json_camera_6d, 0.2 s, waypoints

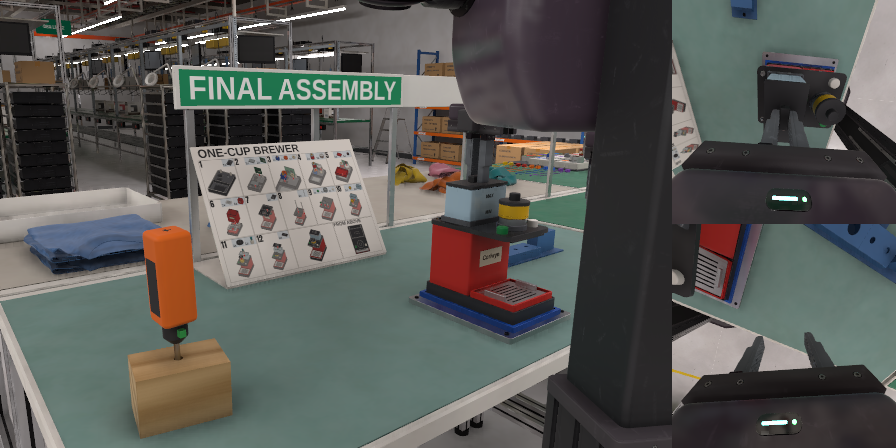R 475 -52 1013, -1 97 23, 38 -21 90, 58. L 248 -86 958, -1 97 24, 61 20 -77, 13. Base. Camera 374, 1 -97 -23
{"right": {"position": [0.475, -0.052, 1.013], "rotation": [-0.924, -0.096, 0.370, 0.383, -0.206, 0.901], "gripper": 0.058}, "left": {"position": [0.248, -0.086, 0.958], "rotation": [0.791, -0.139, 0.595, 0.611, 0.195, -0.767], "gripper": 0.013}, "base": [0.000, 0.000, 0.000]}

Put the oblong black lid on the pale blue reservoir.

{"right": {"position": [0.475, -0.053, 1.013], "rotation": [-0.924, -0.097, 0.370, 0.383, -0.206, 0.901], "gripper": 0.058}, "left": {"position": [0.248, -0.076, 0.961], "rotation": [0.795, -0.135, 0.591, 0.607, 0.188, -0.773], "gripper": 0.000}, "base": [0.000, 0.000, 0.000]}
